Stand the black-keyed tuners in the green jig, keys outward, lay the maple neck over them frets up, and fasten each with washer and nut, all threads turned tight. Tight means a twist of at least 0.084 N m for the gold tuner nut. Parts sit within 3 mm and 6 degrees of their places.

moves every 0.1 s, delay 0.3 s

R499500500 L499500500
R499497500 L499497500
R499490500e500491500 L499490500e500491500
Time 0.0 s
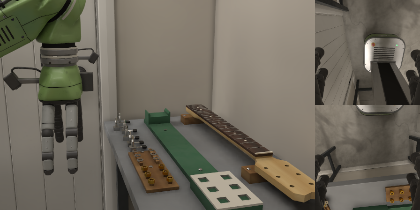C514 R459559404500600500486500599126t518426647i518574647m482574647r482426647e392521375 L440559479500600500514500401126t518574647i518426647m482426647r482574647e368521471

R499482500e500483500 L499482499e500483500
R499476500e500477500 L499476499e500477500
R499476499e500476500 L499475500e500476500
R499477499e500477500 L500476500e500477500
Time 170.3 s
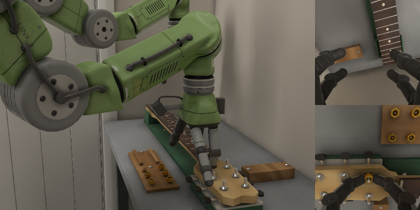C514 R519575425501600500484500599126t518396628i518604628m482514645r482489644e460528376 L514552541500600500400500503066t519541646i518459646m482459646r482541646e459511492

R504501505501554500500
R505501504500555501500
R506501502500555501500
R506501501500551500500
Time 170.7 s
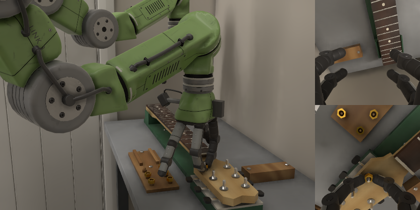C514 R519575428501600500561500579126t518396628i518604628m482514645r482489644e462529378 L514552541500600500400500503066t519541646i518459646m482459646r482541646e459511492

R504501499500532500500
hold
hold
hold
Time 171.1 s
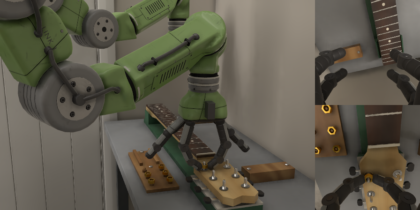C514 R522575430500600500599500511126t518396628i518604628m482514645r482489644e465529381 L514552541500600500400500503066t519541646i518459646m482459646r482541646e459511492

Rm500503499r500497499
hold
Rm500503499r500497499
Rm500505500r500497499
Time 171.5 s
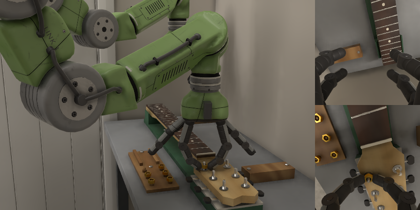C514 R522575430500600500600500501126t518396628i518604628m482514645r482489644e465529381 L514552541500600500400500503066t519541646i518459646m482459646r482541646e459511491

R499499499i500500499m500506501r500495500
Rm500508503r500495501
Ri500500499m500506502
Ri500501500m500503502
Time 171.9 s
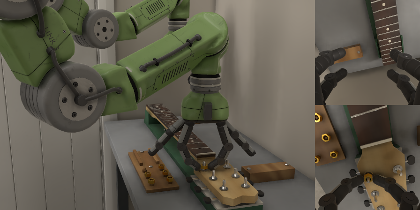C514 R522575430499600500600501501126t518396628i518604628m482516643r482486643e465529381 L514552541500600500400500503066t519541646i518459646m482459646r482541646e459511492

Ri500499501m500501501
Ri500500501m500499501
Ri500501499m500497501
Ri500503498m500496501
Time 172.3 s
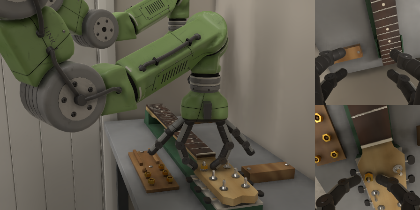C514 R522575430500600500600500501126t518397628i518603628m482521645r482481644e465529381 L514552541500600500400500503066t519541646i518459646m482459646r482541646e459511491

R499500499500498500500m500496500
R497498499500489500500i500502498
R496496499501476500500i500500499m500498499
R495496498501462500500i500500501m500501500r500500501
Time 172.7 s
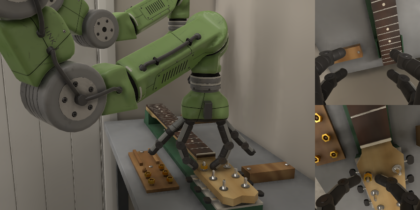C514 R523575430500600500600500501126t518396628i518603629m482519645r482481644e465529381 L514552541500600500400500503066t519541646i518459646m482459646r482541646e459511492

R493498496500451500500m500502501r500501501
R493500494500446500500r500502501
R494500493500445501500r500502501
R495499492500445500500r500501501
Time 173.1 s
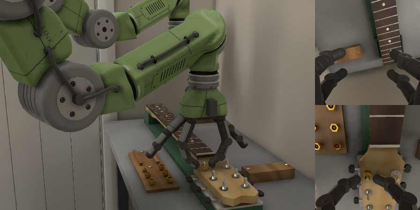C514 R521574430500600500594500535126t518396628i518604628m482516645r482481644e464529380 L514552541500600500400500503066t519541646i518459646m482459646r482541646e459511491

R496499492500446500500r500500501
R498500491500446500500
R500500491500445500500m500500501r500500501
R501500491500445500500
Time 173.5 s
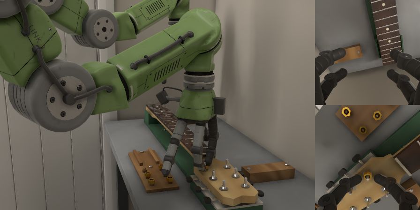C514 R519574427500600500537500593126t518396628i518604628m482518646r482482646e461528378 L514552541500600500400500503066t519541646i518459646m482459646r482541646e459511492

R503500492500445500500
R505499493500445500500
R506499494500446500500
R506500496500446499500
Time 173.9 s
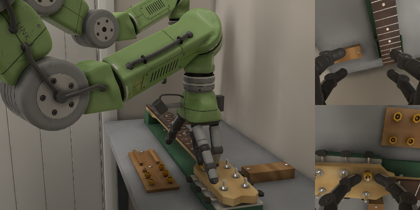C514 R519574424500600500456500590126t518396628i518603628m482518647r482482647e460527376 L514552541500600500400500503066t519541646i518459646m482459646r482541646e459511492

R507500497500445499500
R507499498500445500500
R507499500500445500500
R506499502500445500500
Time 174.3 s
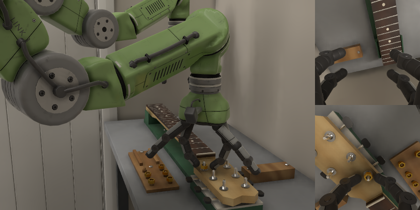C514 R522574422500600500404500528126t518396628i518603628m482518647r482482647e461525376 L514552541500600500400500503066t519541646i518459646m482459646r482541646e459511492

R506500503500445500500
R505500505501446499500
R503499506501446499500
R502499506500445500500
